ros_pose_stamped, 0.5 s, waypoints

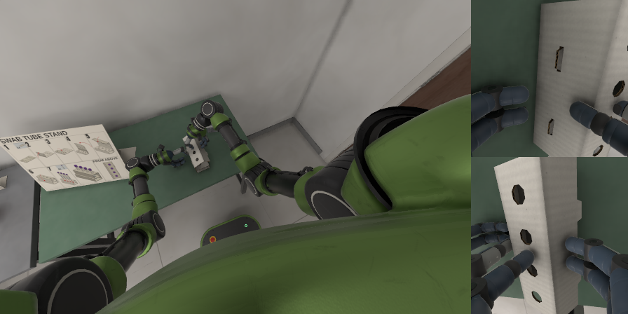R 565 5 99, -2 19 -98, 8 -98 -20, 33, tips 0 -25 145, 12 25 147, -12 25 147. L 559 78 36, 6 -79 -61, 5 -61 79, 38, tips 0 28 129, 12 -27 130, -12 -27 131. Base. Camera 92 -22 832, 42 -16 -89, -36 -93 0
right_pose: {position: {x: 0.5650, y: 0.0049, z: 0.0991}, orientation: {x: -0.994, y: -0.042, z: 0.007, w: 0.098}}
right_gripper: {position: 0.0333}
right_thumb: {thumb_x: 0.0000, thumb_y: -0.0252, thumb_z: 0.1454}
right_index: {index_x: 0.0115, index_y: 0.0253, index_z: 0.1468}
right_middle: {middle_x: -0.0115, middle_y: 0.0251, middle_z: 0.1467}
left_pose: {position: {x: 0.5593, y: 0.0779, z: 0.0358}, orientation: {x: 0.898, y: 0.037, z: 0.018, w: 0.439}}
left_gripper: {position: 0.0380}
left_thumb: {thumb_x: 0.0000, thumb_y: 0.0278, thumb_z: 0.1288}
left_index: {index_x: 0.0115, index_y: -0.0273, index_z: 0.1303}
left_middle: {middle_x: -0.0115, middle_y: -0.0272, middle_z: 0.1306}
base: {forward: 0.0000, left: 0.0000, turn_left: 0.000}

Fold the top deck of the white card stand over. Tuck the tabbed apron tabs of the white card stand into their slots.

right_pose: {position: {x: 0.5658, y: 0.0007, z: 0.0786}, orientation: {x: -0.959, y: -0.038, z: 0.014, w: 0.280}}
right_gripper: {position: 0.0329}
right_thumb: {thumb_x: 0.0000, thumb_y: -0.0254, thumb_z: 0.1454}
right_index: {index_x: 0.0115, index_y: 0.0248, index_z: 0.1461}
right_middle: {middle_x: -0.0115, middle_y: 0.0243, middle_z: 0.1468}
left_pose: {position: {x: 0.5589, y: 0.0761, z: 0.0340}, orientation: {x: 0.896, y: 0.038, z: 0.016, w: 0.441}}
left_gripper: {position: 0.0400}
left_thumb: {thumb_x: 0.0000, thumb_y: 0.0298, thumb_z: 0.1298}
left_index: {index_x: 0.0115, index_y: -0.0280, index_z: 0.1307}
left_middle: {middle_x: -0.0115, middle_y: -0.0280, middle_z: 0.1305}
base: {forward: 0.0000, left: -0.0002, turn_left: -0.001}
